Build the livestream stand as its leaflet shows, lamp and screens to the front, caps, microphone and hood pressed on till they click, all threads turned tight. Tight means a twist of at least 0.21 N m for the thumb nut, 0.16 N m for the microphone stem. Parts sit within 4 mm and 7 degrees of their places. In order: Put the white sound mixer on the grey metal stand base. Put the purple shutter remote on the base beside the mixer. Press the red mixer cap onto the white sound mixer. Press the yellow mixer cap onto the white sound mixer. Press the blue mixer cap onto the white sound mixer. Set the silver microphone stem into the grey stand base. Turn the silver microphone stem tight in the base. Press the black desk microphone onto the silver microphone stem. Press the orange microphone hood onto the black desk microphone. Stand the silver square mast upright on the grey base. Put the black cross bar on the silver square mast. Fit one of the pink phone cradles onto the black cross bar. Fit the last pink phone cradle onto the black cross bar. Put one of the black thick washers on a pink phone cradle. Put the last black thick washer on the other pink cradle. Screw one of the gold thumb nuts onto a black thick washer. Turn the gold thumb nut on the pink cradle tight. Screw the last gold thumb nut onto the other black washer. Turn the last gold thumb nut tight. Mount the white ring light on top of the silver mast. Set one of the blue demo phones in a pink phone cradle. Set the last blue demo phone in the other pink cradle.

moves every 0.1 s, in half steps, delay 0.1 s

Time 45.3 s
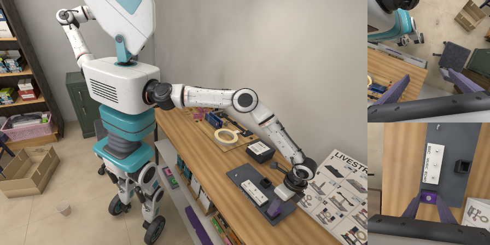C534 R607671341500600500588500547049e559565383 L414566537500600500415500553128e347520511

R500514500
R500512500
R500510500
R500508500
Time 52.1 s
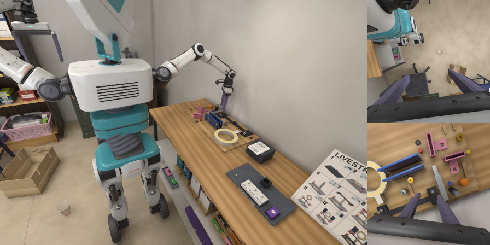C534 R590654537500600500502500600056e525551522 L327566471500600500411500454128e316520400

R459500486500492500489
R434498478500490500500
R415498472500486500492
R406498470500484500500
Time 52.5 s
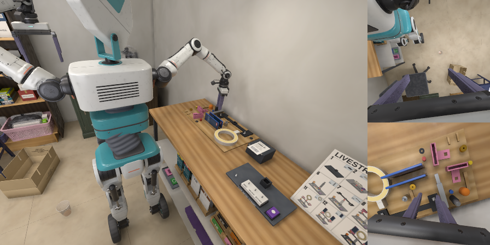C534 R579654533500600500496500600037e520545524 L327566471500600500411500454128e316520400

R400500469500484500492
R399504467498482501500
R404512467498484501497
R423538473499488503500
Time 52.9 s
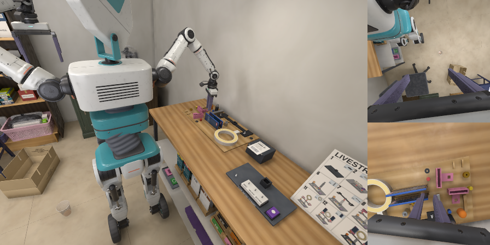C534 R557654526501600500482500598026e508531522 L327566471500600500411500454128e316520400

R450560481499492503500
R475560491
R491544496498498501500
R499520498
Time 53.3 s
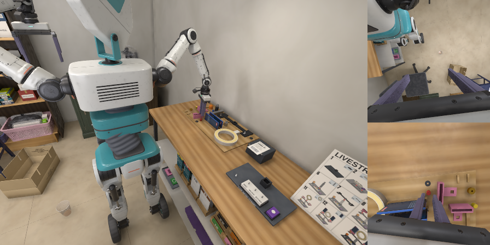C534 R547665522500600500477500597026e511531521 L327565471500600500411500454128e316520400

R500504500
R500500500
hold
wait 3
R500512500
